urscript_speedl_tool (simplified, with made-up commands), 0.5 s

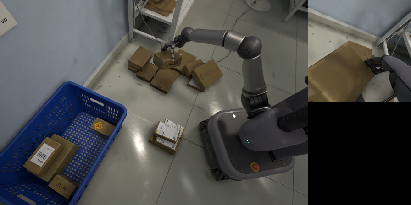R 153 735 693, -5 95 -30, -55 22 80, 81, tips 14 -18 99, 17 94 100, 3 93 104, -11 92 101. Base. Camera 1104, 9 89 45, 100 -10 0

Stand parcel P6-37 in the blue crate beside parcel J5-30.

speedl(in_tool([-0.001, 0.001, 0.001, 0.00, 0.00, 0.00]), a=5)
rq_move(0)
set_thumb([0.000, 0.000, 0.000])
set_index([0.000, -0.002, 0.000])
set_middle([0.000, 0.000, 0.000])
set_ring([0.000, -0.003, 0.001])
set_base([0.024, 0.076, 0.085])
